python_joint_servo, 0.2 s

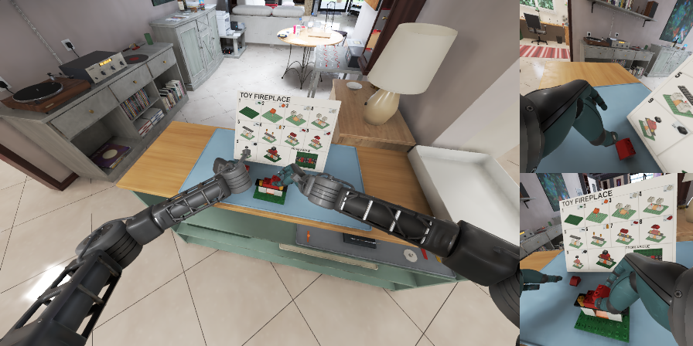R joints 89 31 -104 94 45 -32 112, 628 34 96, 6 68 -73, 100 -9 -1, 15, tips 19 25 125, 15 65 125, 6 45 63, -11 43 56. L joints 53 32 -60 93 4 -96 141, 681 233 74, 68 -8 -73, -12 -99 0, 32, tips 15 -14 124, 15 -80 125, 6 -43 74, -10 -40 66. Torso joints 339. Base. Camera 234 16 618, 61 13 -78, 21 -98 0
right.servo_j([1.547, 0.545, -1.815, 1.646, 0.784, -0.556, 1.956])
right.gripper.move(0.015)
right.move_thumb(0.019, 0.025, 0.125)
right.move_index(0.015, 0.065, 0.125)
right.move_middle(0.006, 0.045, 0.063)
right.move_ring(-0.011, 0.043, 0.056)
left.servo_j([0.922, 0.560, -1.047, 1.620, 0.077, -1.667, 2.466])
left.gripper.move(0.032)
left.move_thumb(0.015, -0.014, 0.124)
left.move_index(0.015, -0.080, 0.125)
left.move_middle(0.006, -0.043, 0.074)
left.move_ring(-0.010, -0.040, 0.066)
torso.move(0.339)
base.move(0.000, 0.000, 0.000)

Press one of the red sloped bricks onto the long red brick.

right.servo_j([1.535, 0.544, -1.813, 1.648, 0.769, -0.562, 1.965])
right.gripper.move(0.000)
right.move_thumb(0.019, 0.058, 0.112)
right.move_index(0.021, 0.034, 0.111)
left.servo_j([0.921, 0.561, -1.047, 1.622, 0.078, -1.668, 2.466])
